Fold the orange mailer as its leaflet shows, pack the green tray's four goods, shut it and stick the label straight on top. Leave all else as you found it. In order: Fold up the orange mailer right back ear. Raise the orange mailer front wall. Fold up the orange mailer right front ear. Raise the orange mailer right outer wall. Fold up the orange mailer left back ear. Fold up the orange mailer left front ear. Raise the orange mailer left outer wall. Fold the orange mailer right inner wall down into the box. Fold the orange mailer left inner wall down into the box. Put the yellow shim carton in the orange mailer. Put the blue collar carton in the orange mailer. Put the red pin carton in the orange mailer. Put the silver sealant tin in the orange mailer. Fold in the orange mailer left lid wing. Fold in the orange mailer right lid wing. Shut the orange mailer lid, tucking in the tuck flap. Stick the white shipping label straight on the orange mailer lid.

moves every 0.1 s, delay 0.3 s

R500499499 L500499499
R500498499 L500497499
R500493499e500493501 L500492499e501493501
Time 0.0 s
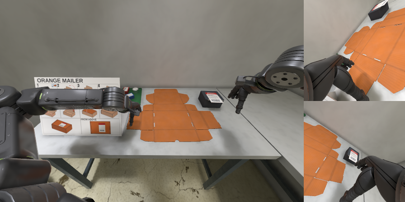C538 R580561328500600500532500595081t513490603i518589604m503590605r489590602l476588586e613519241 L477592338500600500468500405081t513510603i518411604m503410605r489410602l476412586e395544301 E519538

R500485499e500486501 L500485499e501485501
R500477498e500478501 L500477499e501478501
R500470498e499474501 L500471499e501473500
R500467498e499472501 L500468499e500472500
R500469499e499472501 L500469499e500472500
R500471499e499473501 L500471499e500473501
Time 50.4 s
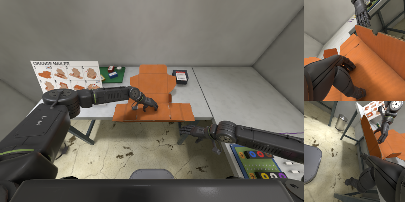C552 R557645297513599491419515556081t520523603i522621581m504629585r485621581l468603571e624565252 L495644346501600501400501490060t513497604i517426605m503425605r489424602l477423591e418571304 E500552

R509491540500491500500
R513492543500489500500
R511494545500487500500r499501500l499501499e491500524
R505495546500486500500r497500501 Lt500497501m500493502
R496496546501484500500m497501498r497500501
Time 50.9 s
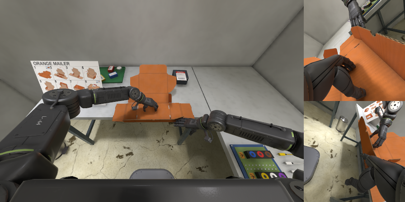C552 R552641310514599492415516550081t520523603i522621581m504629585r487620583l468603572e621569261 L495644346501600501400501490060t513497604i518424606m503424605r489424602l477423591e418571304 E500552

R486497544501481500500m495503495r499500500
R477497539501479500500m495505493r501501499
R469497531500478500500m496506492 Li499500499
R464498521500477500500m499503497r501502497
R464500507500480500500m503500501 Lt499497500
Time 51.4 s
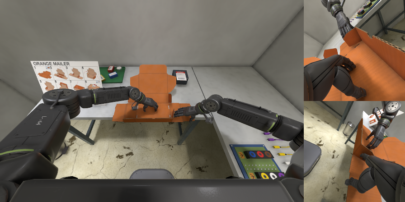C552 R553640327515599495406516531081t520523603i522621581m503627587r484622582l467604571e615572271 L495644346501600501400501490060t513497605i518425606m504425605r489424602l477423591e418571304 E500552

R466503491501486500500i501502498m504497505 Lm499492502
R474503484501492500500i502502497 Li500500501
R484503487i502502497r500503496
hold
R498501498
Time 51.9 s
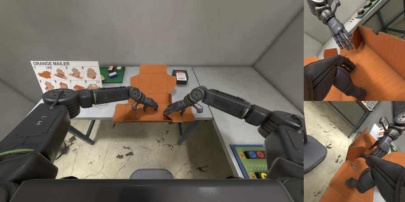C552 R538639333515599500401515501081t520523603i522621581m503631584r485621584l467604571e604577284 L495644345501600501400501491060t513497605i517425605m504424605r489424602l477423591e418571304 E500552

Ri500499501 Lm499493502
Ri500498503
R507500505499501500500i499497504 Li501500499
R519498513499504500500i499496505 Lt498498500
R529497515500510500500i499496504
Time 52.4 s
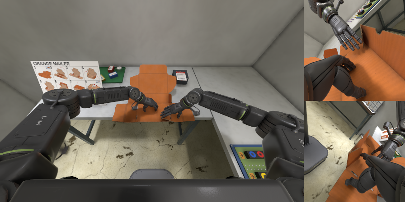C552 R535640331515599501401515500081t520523603i523622579m504629585r485621583l467604571e604577284 L495644346501600501400501491060t513497605i517425606m504424605r489424602l477423591e418571304 E500552

R534498508500516500500i500498502 Li500499500
R536499492500520500500i500501498e526487473 Lm498492501
R537500473501522501500i501503497e534482460
R537499458501523502500i501503497
R537499450501523503500
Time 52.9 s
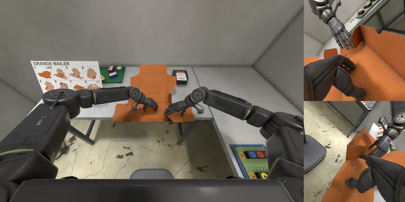C552 R545639334515599498402515512081t520523603i522617585m504629585r485622582l467604571e609575279 L495644346501600501400501491060t513497604i518424605m504424605r489424602l477423591e418571304 E500552

R537499448501524503500
R537499448501523503500 Lm499492502
R534505451501522503500
R529517458500519503500
R521534469500514502500
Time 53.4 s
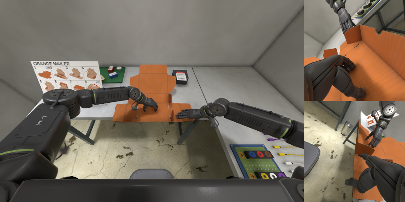C552 R559639318512599496410512541081t520523603i523620582m504629585r485622582l467604571e621567261 L495644346501600501400501491060t512497604i518424605m503424605r489424602l477423591e418571304 E500552

R512550483
R503554501 Lt499498501
R497546520499501500500
R494525532r500501498 Lt500498501m500492502
R494501534
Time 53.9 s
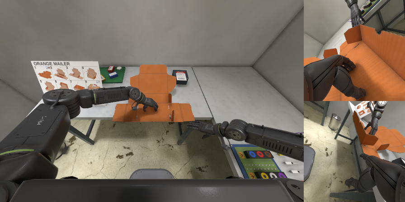C552 R570650302507600495423508563081t520523603i523620582m504629585r485622582l467604571e625562248 L495644346501600501400501490060t512497604i518424605m503424605r489424602l477423591e418571304 E500552

R495488527
Lt499498500
Rl500499501
Rl501499500
Rl500500499 Lt499498499m499491501
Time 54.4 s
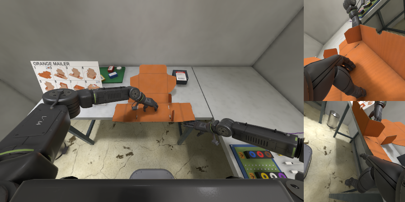C552 R568656312507600494423509564081t520523603i523620582m504629585r486621583l468604571e622569255 L495644346500600501400500490060t513497605i518424605m503425605r489424602l477423591e418571304 E500552

hold
R500497502l500501498
R503486506l500501499
R507473512499500499500l500499502
R509463517499500498500l500496505
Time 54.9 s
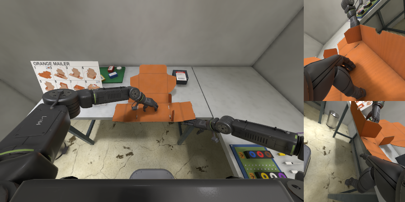C552 R568655313507600495423509564081t520523603i523620582m504629585r486621583l468603571e623568255 L495644346501600501400501490060t513497604i518424605m503424605r489424602l477423591e418571304 E500552

R508458520498499498500r497505493l498498503 Lm500492502
R504458524500494499500r492505493l499501499 Lt500499501m500492502
R500460526500488501500m499499500r497505493l499503497
R495463527501484502500i499501499r500502497
R490466527502482503500i499501498m500500499r502502498
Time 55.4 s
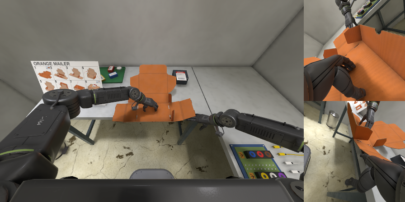C552 R571643318509599493423511563081t520523603i523620582m504629586r485622582l468601575e624563255 L495644346501600501400501490060t512497604i518424605m503424605r489424602l477423591e418571304 E500552

R486471526502480504500i499502497m500501499e493501522
R483475525502479505500r501501499
R480478524502478505500i501503496r500499501
R478481523502478505500 Lm499491502
R472483521501481504500i502503497
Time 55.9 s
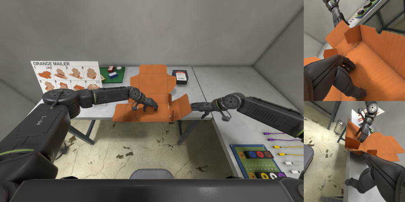C552 R569630328507600497411508545081t520523603i522620582m503629585r485623580l468603572e622563260 L495644346501600501400501490060t513497604i518424605m504425605r489424602l477423591e418571304 E500552

R467485518501484503500i502500500m501501500
R461488515500488502500i502498503 Lt499498500
R457493513500490501500i500497504m501502498 Lm499490502
R454501509i499499502m501503497
R456507506m500505493
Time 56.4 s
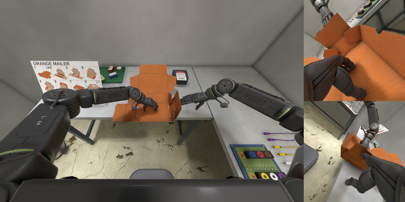C552 R557621338501600500401501515081t520523603i524622579m504628587r485622582l468603572e614567275 L495644346501600501400501490060t513497604i518424605m504425605r489424602l477423591e418571304 E500552

R469507502m499505492e488504514
R483504501m497505492
R494502500i499500499m497502495 Lt498498501
R502501500m497499500
R521499501m498495507
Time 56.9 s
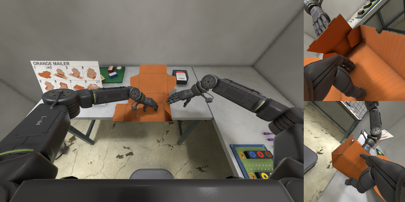C552 R541621341500600500400500508081t520523603i523621582m504631582r485622581l468603572e608570283 L495644346501600501400501491060t513497604i518424605m504424605r489424602l477423591e418571304 E500552

R542497501i500503497m500495508 L498509499
R557497502m502495508 L497493500
R563500501m505494507 L494475501499499501500e491480502
R563508500i500499500m506495506 L481465502499498502500t500501500
R561513498m505498502 L464463501499496502500t501502499m500505499
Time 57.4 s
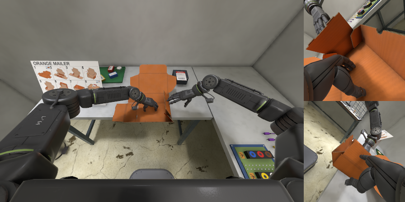C552 R549621341500600500400500508081t520523603i522620582m502629585r485622581l468603572e612568279 L495644345500600501400501490059t513495605i518424605m503423606r489424602l477423591e417571304 E500552

R556509498501499502500m500503497 L450471500499495502500m501508498
R548497499501500505500m497504495 L443479500499494502500m501508498
R527476502501500511500m496506493e504493496 L441484501499494503500e465486480
R504460504501500515500 L441486502499493503500e467486479
R479462503501500512500m499504494 L440486502499493503500e470487479
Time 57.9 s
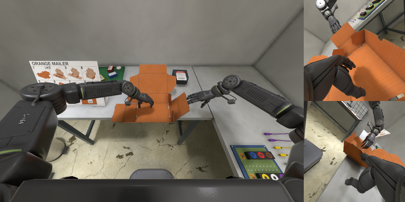C552 R574624340498600500400498508081t520523603i522620581m507625591r485622581l468603572e616567270 L482632345498600500401498486061t512497604i518424605m503422606r489424602l477423591e405561299 E500552

R463475500501500507500 L440487502499494503500
R453486499 L440487501499494503500
R450492498 L440487502500494504500
R450494498 L441486502500493504500
R453495498 L444487502499494503500
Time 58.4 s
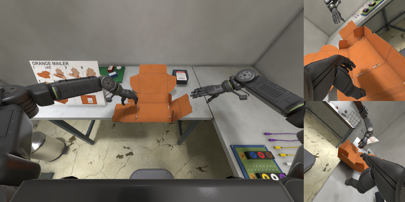C552 R571612341483599502402483508081t520523603i522620581m504628587r485622581l468603572e617565270 L457626346494600498403494477060t512497604i518424605m504424605r489424602l477423591e391556289 E500552

R467496499 L460491501499496502500
R482497499 L479495500
L493498499500499501500
Le501496502
Re499497503
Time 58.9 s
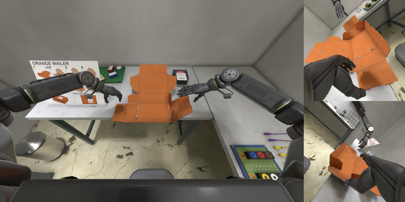C552 R554610341483599502402483508081t520523603i522620581m504628587r485622581l468603572e615566274 L437621347491600497405490469060t512497604i518424605m504424605r489424602l477423591e385554281 E500552

hold
hold
hold
hold
hold
